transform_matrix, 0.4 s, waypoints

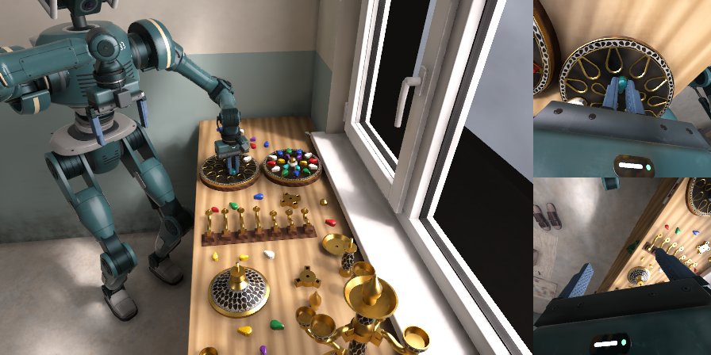R 396 -128 1061, 0 0 -100, 0 100 0, 110. L 366 262 735, 1 0 -100, -45 -89 0, 14. Base. Camera 1205 -528 1505, -53 62 -57, 76 65 0
right matrix: -1.000 0.000 0.001 0.396 0.000 1.000 0.001 -0.128 -0.001 0.001 -1.000 1.061; gripper: 0.110
left matrix: 0.892 -0.451 0.006 0.366 -0.451 -0.892 -0.001 0.262 0.006 -0.002 -1.000 0.735; gripper: 0.014
base: 0.000 0.000 0.000

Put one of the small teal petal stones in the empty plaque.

right matrix: -1.000 0.000 0.000 0.397 0.000 1.000 0.001 -0.128 0.000 0.001 -1.000 1.059
left matrix: 0.888 -0.459 -0.001 0.367 -0.459 -0.888 -0.005 0.262 0.001 0.005 -1.000 0.733; gripper: 0.008
